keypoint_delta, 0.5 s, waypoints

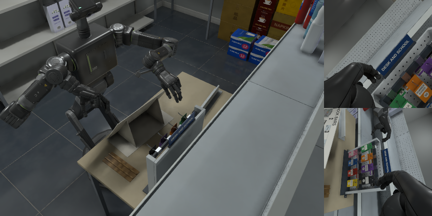R -284 802 761, 16 90 -41, 97 -6 24, 75, tips 15 2 124, 23 91 125, 7 91 125, -10 40 66, -21 39 60. L 60 866 918, 38 88 -30, -49 46 74, 64, tips 15 -8 124, 24 -87 125, 6 -86 125, -9 -38 67, -21 -38 60. Base. Camera 1279, 0 71 70, 100 0 0

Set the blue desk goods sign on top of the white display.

R500500500496500499504500501t500500500i500500500m500500500r500500500l500500500 L500500500484515524516485476t500520498i500482499m500480500r500498499l500499499 B500500500
